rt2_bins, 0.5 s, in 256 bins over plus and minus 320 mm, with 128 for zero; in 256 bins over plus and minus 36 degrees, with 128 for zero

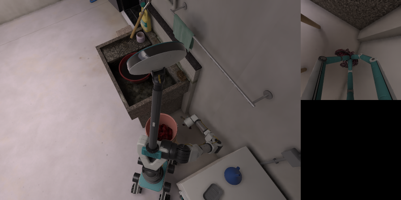R 638 -217 257, 37 3 -93, 57 -80 20, 3, tips 0 -11 196, 8 1 199, -4 -1 199. Base. Camera -54 -151 2230, 39 19 -90, 27 -96 -9

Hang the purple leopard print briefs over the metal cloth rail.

0 128 128 147 127 126 128 156 128 128 128 128 128 128 128 128 128 128 128 128
